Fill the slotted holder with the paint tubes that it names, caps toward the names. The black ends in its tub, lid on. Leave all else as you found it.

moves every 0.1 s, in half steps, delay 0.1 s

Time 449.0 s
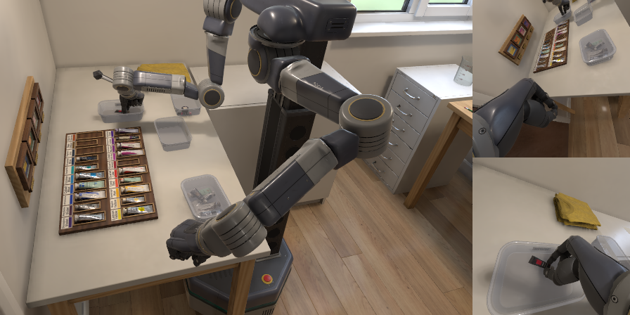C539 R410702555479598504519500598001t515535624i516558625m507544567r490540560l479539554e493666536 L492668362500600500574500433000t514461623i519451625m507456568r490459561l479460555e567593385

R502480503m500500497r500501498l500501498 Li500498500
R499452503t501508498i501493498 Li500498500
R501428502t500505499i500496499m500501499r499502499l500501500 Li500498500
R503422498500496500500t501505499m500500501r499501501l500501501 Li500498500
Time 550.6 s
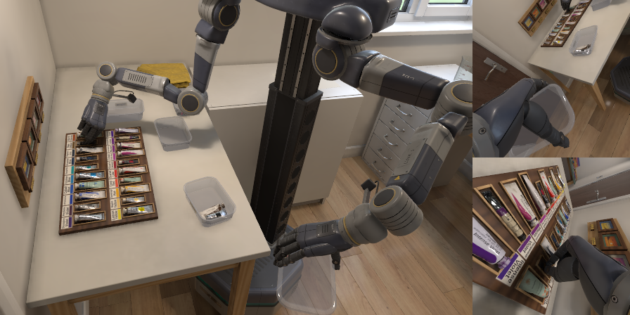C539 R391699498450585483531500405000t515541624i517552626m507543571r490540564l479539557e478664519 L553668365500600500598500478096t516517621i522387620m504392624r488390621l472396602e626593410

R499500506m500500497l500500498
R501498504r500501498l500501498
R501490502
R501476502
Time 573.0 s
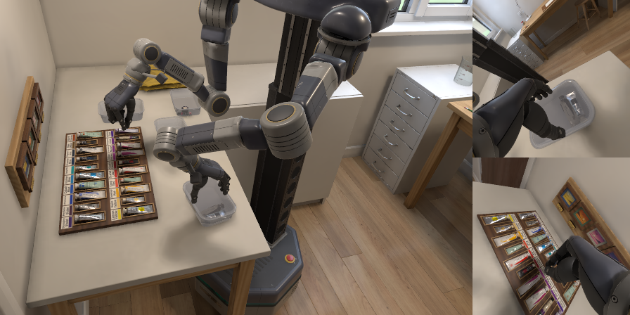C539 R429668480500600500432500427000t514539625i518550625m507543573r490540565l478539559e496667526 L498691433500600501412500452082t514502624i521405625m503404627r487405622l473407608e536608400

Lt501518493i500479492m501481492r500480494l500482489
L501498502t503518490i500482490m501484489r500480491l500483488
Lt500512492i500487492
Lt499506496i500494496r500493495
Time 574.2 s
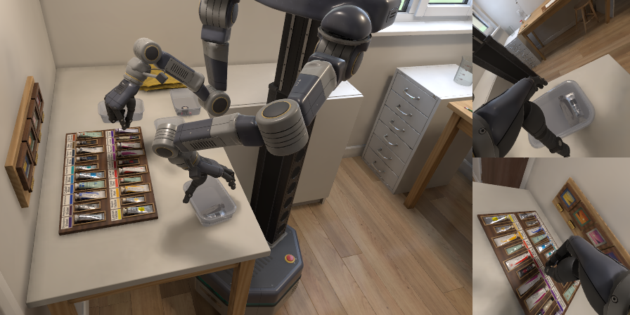C539 R429668480500600500432500427000t514539625i518550625m507543573r490540565l478539559e496667526 L498692434503600494412500452096t515527614i521379615m504379616r487379612l472384593e533608402

L501528502
L501520502
hold
L503502501
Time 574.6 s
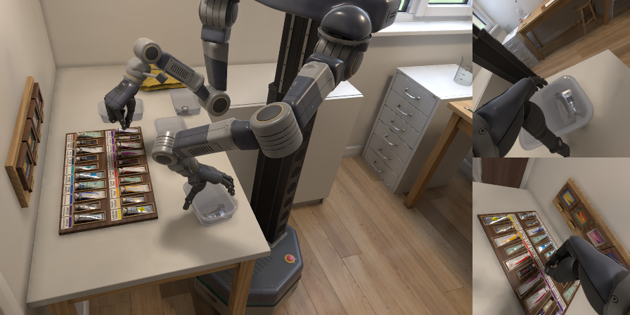C539 R429668480500600500432500427000t514539625i518550625m507543573r490540565l478539559e497667526 L498699433504600492412500452096t515527614i521379615m504379616r487379612l472384593e531611404

Lt500498501i500502502m500502502r500501501l500503502
Lt500491506i500511507m500511507r500510507l500510508
Lt500488507i500513508m500512508r500511508l499511508
Li500513508m500512507r500511507l499506504
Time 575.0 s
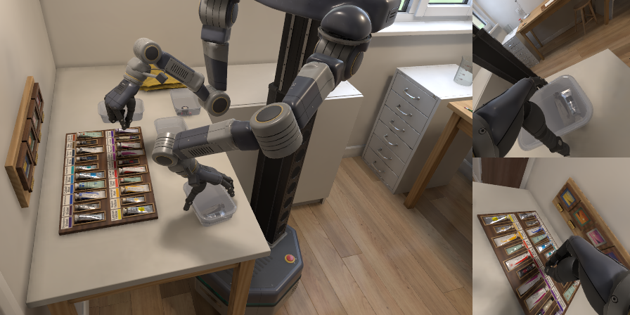C539 R429668480500600500432500427000t514539625i518550625m507543573r490540565l478539559e497667526 L498699433504600492412500452096t515523618i521385619m504385620r487384616l473391599e531611404

Lt500497501i500501500m500498498r500504502l500501500
Lt499497500i500502500m500496497l500499499
hold
Lt499493503i500509505m500505503r500506502l500501501
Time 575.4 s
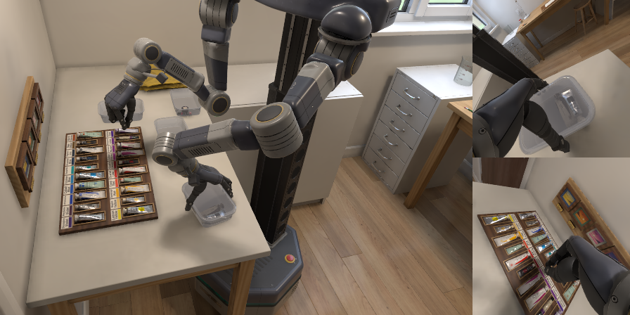C539 R429668480500600500432500427000t514539625i518550625m507543573r490540565l478539559e496667526 L498699433504600492412500452096t515521618i521386620m504387621r487390620l472392599e531611404

L501500502t500490504i500510505
Lt500489504m500506503r500499500
Lt500487504i499512505r500502501
Lt500487504i499512504m500502500r500499500l500501501
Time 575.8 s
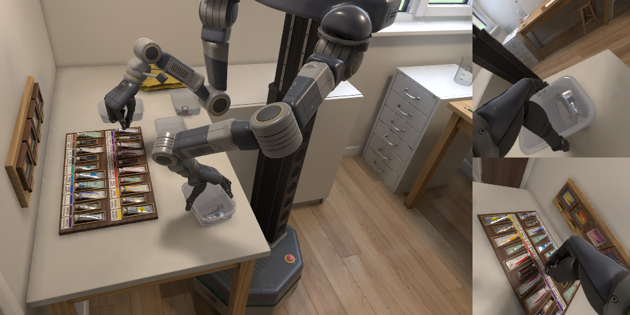C539 R429668480500600500432500427000t514539625i518550625m507543573r490540565l478539559e497667526 L498698434504600492412500452096t515520619i521386620m504393624r487391620l472392600e531611404

Lt500487504r500501500
Lt499488503m500502500r500502501l500503502
Lt498489503r500503501l500504503
hold
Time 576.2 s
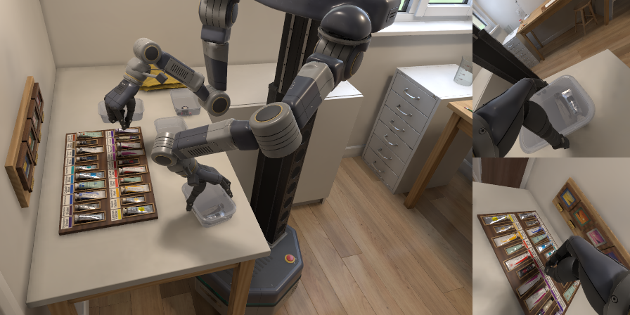C539 R429668480500600500432500427000t514539625i518550625m507543573r490540565l478539559e497667526 L498698433504600492412500452096t517517620i521386620m504393624r487390620l472392600e531611404

hold
Lt496489503m500503501r501504501l500504503
hold
Lt496489502i500513505r501503501
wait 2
L503494501t495490502i500512505r500503501l500503502
L504484502
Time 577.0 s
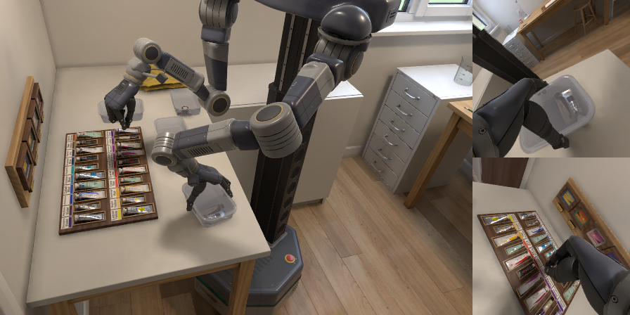C539 R429668480500600500432500427000t514539625i518550625m507543573r490540565l478539559e497667526 L498698433504600492412500452096t516517620i521386620m504393625r487390620l472393600e531611404

L502478503
L501478502t495491502i500514505m501503500l500505503
L502484499
hold
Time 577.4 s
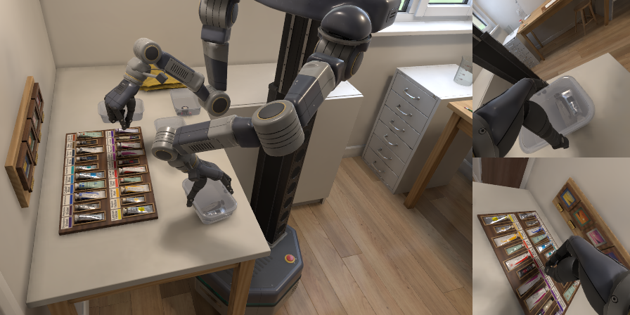C539 R429668480500600500432500427000t514539625i518550625m507543573r490540565l478539559e497667526 L498694434504600492412500452096t515517620i521386620m504393624r487390620l472393601e532608403

L501498502t496491502i500511505r501504501l500503502
L501500502
hold
Lr500503501l500505503
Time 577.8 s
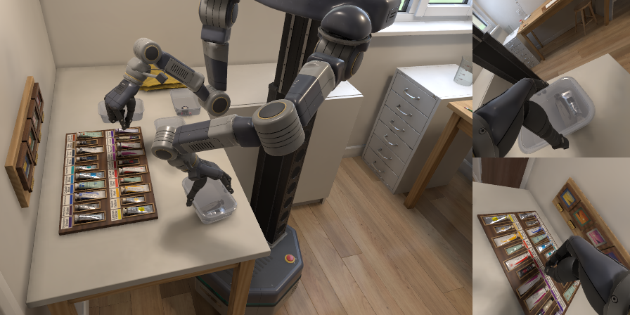C539 R429668480500600500432500427000t514539625i518550625m507543573r490540565l478539559e497667526 L498694434504600492412500452096t515518620i521385620m504393624r487391620l472393600e532608403

hold
hold
hold
hold
hold
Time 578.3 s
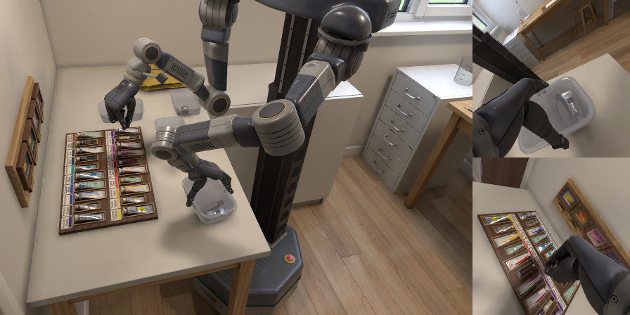C539 R429668480500600500432500427000t514539625i518550625m507543573r490540565l478539559e497667526 L498694434504600492412500452096t515518620i521385620m504393624r487391620l472393601e532608403

hold
hold
Li500511504m501504501l500504502
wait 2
Lt497491502i499511504r501503501l500502501
hold
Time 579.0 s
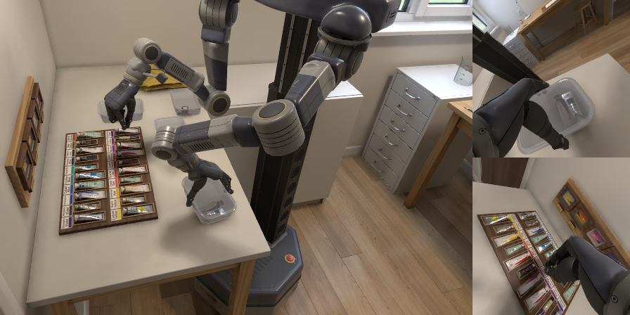C539 R429668480500600500432500427000t514539625i518550625m507543573r490540565l478539559e497667526 L498694434504600492412500452096t515518620i521385620m504394625r487391620l473393600e532608403

hold
hold
Lr500504501l499504502
hold
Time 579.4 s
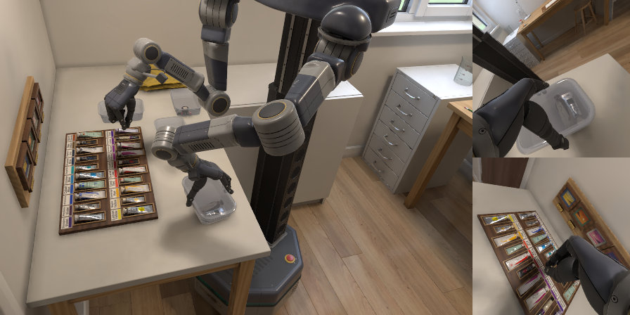C539 R429668480500600500432500427000t514539625i518550625m507543573r490540565l478539559e497667526 L498694434504600492412500452096t515518620i521385620m504394625r487391620l473393600e532608403

hold
hold
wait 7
L498502504500506500500i500509504r501503501l499504503
L494506509500512500500
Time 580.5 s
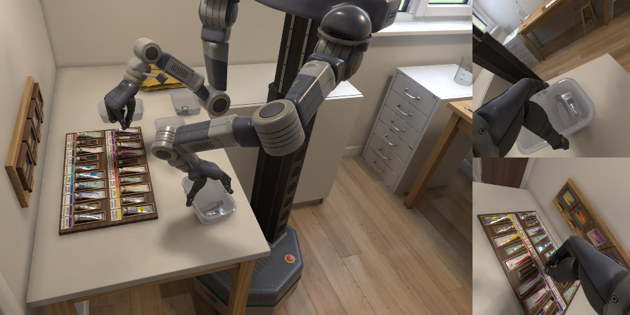C539 R429668480500600500432500427000t514539625i518550625m507543573r490540565l478539559e497667526 L498694434504600492411500453096t516518620i521386620m504394625r487391620l472393600e531608403

L490514514500516500500
L488520515500518500500
L492518510500514500500
L498512504
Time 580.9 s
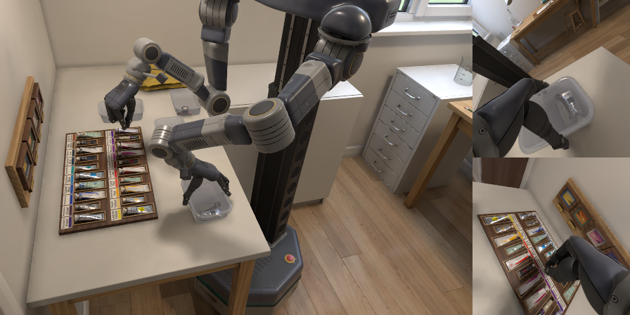C539 R429668480500600500432500427000t514539625i518550625m507543573r490540565l478539559e497667526 L495698436504600492407500464096t516518620i521385620m504393625r487391620l472394601e527610407

hold
Lt497493501i500507503m500503500l501502501
Lt499498500i500502501m500501500r500501500l500501500
Lt500501500i500499500m500499500r500499500l500499500
Lt500503499i500498499m500498499r500498499l500498499
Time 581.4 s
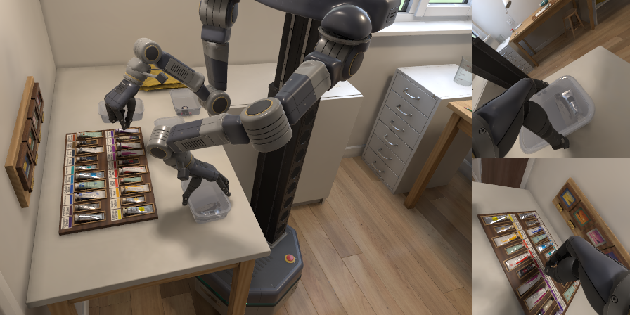C539 R429668480500600500432500427000t514539625i518550625m507543573r490540565l478539559e497667526 L495698436504600492407501464096t516518620i521384619m504393625r487391620l472394601e526611408

Lt499504498i500497498m500497498r500497498l500497498
Lt499504497i500497497m500496497r500496497l500497498
Lt499510493i500493493m500488492r500490493l500492494
Lt498509493i500496494m500489493l500492493
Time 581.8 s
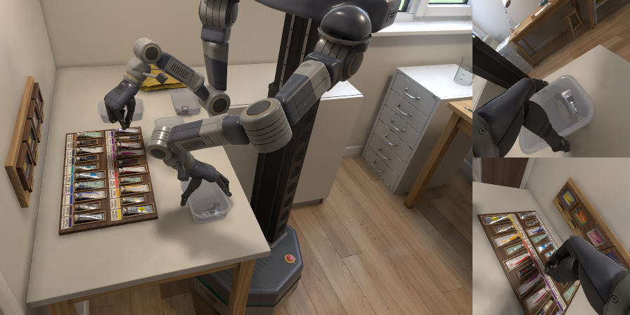C539 R429668480500600500432500427000t514539625i518550625m507543573r490540565l478539559e497667526 L495699436504600492407501464096t516522618i521381618m504390623r487387618l472391599e526611408

Lt498504497i500496495l500495495
Lt500498501i500501500l499496496
Rt500504499 Li500502502
Li500503502
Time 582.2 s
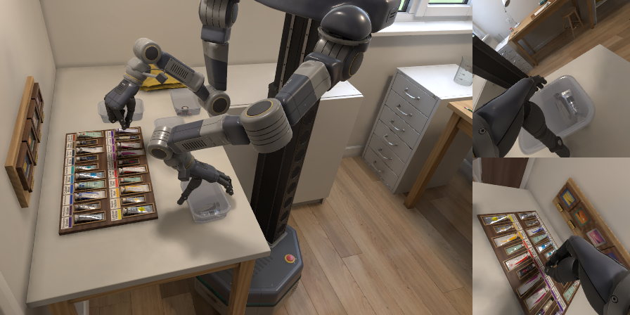C539 R429668480500600500432500427000t514539625i518550625m507543573r490540565l478539559e497667526 L495699436503600492407500464096t515528614i521376613m504379616r487379612l472385594e526611408

Li500502501
Rt500503499
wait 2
Ri500501500
L501496502
Rl501500500 L501490502
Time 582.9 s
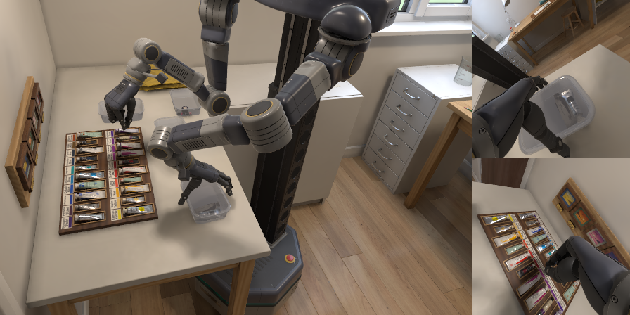C539 R429668480500600500432500427000t514539625i518550625m507543573r490540565l478539559e497667526 L495698436503600492407500464096t515528614i521379614m504379616r487379612l472384594e527611407

L504474502
L509450506
L513432513
L522428521
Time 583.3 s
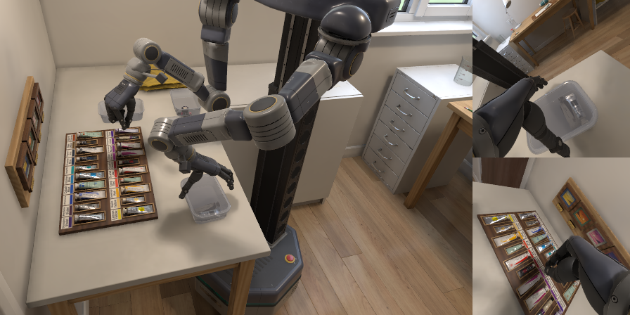C539 R429668480500600500432500427000t514539625i518550625m507543573r490540565l479539559e497667526 L496689438503600492407500464096t515528614i521379614m504379616r487379612l472384594e528605405

L523436523
L515456514
L506478506
hold
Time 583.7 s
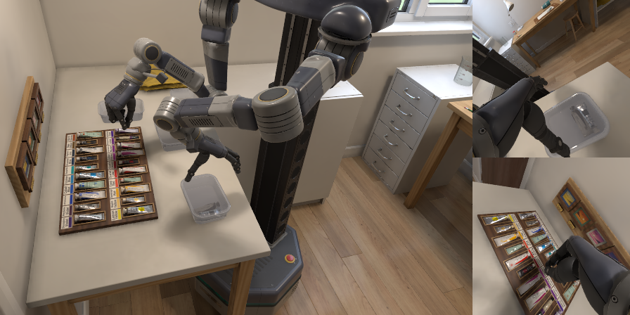C539 R429668480500600500432500427000t514539625i518550625m507543573r490540565l479539559e497667526 L500679441503600492407500464096t515528614i521379614m504379616r487379612l472384594e530600402

L501498502
hold
hold
hold
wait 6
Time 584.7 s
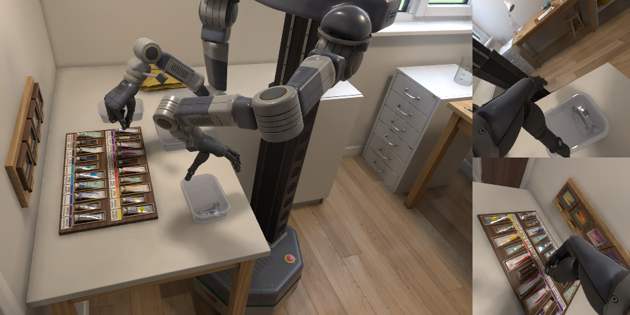C539 R429668480500600500432500427000t514539625i518550625m507543573r490540565l479539559e497667526 L499679441503600492407500464096t515528614i521379614m504379616r487379612l472384594e530600402

hold
hold
hold
Ri499502500
hold
Ri500502500
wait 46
R509488503t500501499i500504501 L503486501
R522476507t500492500i499514502 L503468501
R548466514t500479500i498526503m500501501r500500501l500500501 L503440501e507474493
R572464521t500474499i498525500 L503420501
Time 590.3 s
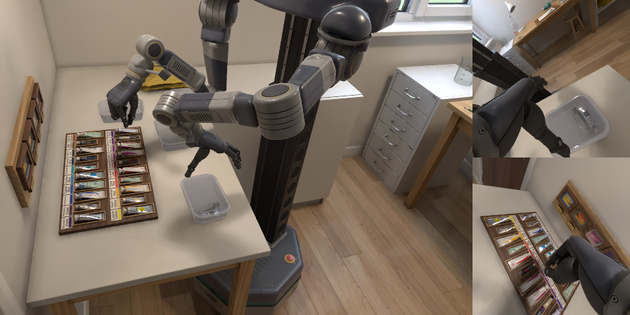C539 R434664481500600500432500427006t514531625i517560628m507543574r490540565l479539559e497667527 L499672441503600492407500465096t515528614i521379614m504379616r487379612l472384594e531596401

R582474524t500481499i498522498 L503432501e507452496
R579490524t500491499e518496584 L501458502e497454502
R554498516499500498500i499506498e513490576 L501480502e495474503
R528500510t501500501
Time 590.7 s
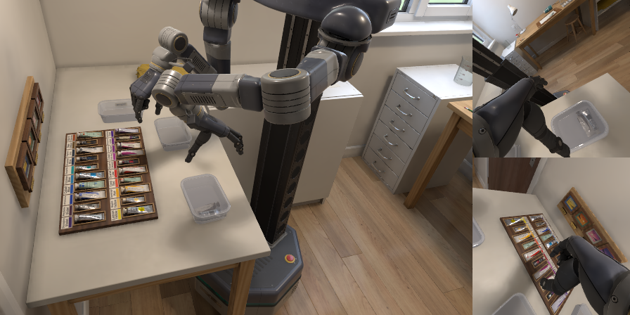C539 R448660485499600500432500427035t514513624i515580626m507544574r490540566l479539560e500668539 L500661441503600492407500464096t515528614i521379614m504379616r487378612l472384594e532589401

R512502504
Ri500499500
Rt500501500
Rt500502500
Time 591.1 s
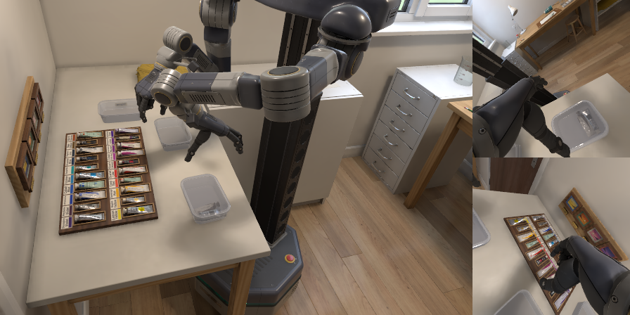C539 R450661486500600500432500427034t515513625i515580625m507544574r490540566l479539560e501666545 L499661440503600492407500464096t515528614i521379614m504379616r487378612l472384594e532588401

hold
Rt500501500
hold
hold
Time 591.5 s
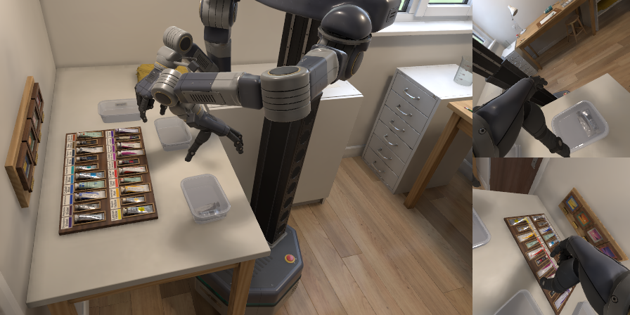C539 R450661486500600500432500427033t515514625i515580625m507544574r490540566l479539560e501666545 L500661441503600492407500464096t515528614i521379614m504379616r487378612l472384594e532588401

hold
hold
hold
hold
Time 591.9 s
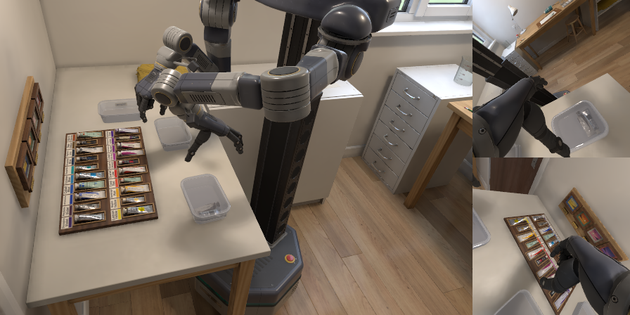C539 R450661486500600500432500427033t515514625i515580625m507544574r490540566l479539560e501666545 L500661441503600492407500464096t515528614i521379614m504379616r487378612l472384594e532588401

hold
hold
hold
hold
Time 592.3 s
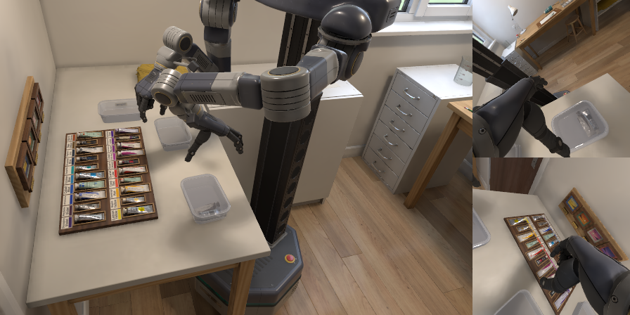C539 R450661486500600500432500427033t515514625i515580625m507544574r490540566l479539560e501666545 L500661441503600492407500464096t515528614i521379614m504379616r487378612l472384594e532588401

done
